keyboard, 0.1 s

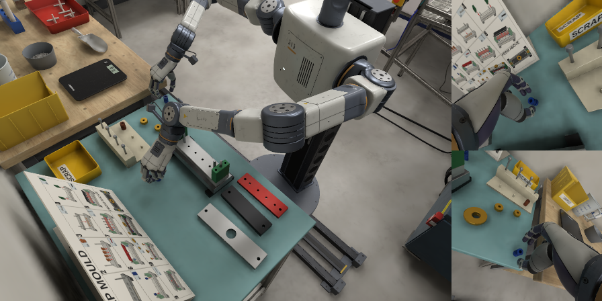R -203 806 902, -1 100 0, -82 0 -57, 40, tips 15 19 124, 24 74 126, 6 75 125, -10 40 66, -21 39 59. L -185 817 531, 0 100 0, 64 0 77, 32, tips 15 -24 124, 23 -70 125, 6 -71 125, -9 -40 66, -22 -39 60. Base. Camera 1709, 4 79 61, 100 -5 0

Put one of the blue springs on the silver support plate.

L> f4 x7 thumb 0 -1 0 index 0 2 0 middle 0 2 0
